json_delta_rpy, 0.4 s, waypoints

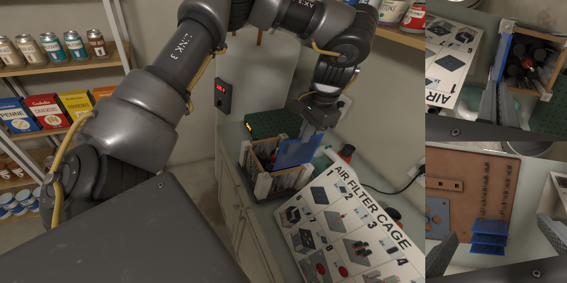R 345 -390 1239, 0 0 -100, 0 100 0, 110. L 567 257 1200, 0 0 -100, 36 93 0, 3. Base. Head 54 43. Camera 100 67 1587, 43 59 -69, 81 -59 0

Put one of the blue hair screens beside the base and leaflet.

{"right": {"position": {"x": -0.5, "y": 0.4, "z": 0.2}}, "left": {"position": {"x": -0.5, "y": 0.1, "z": -11.8}, "rotation": {"roll": -0.1, "pitch": -0.2, "yaw": 0.0}, "grip": 0.00}, "head": {"pan": -1.1, "tilt": 0.1}}
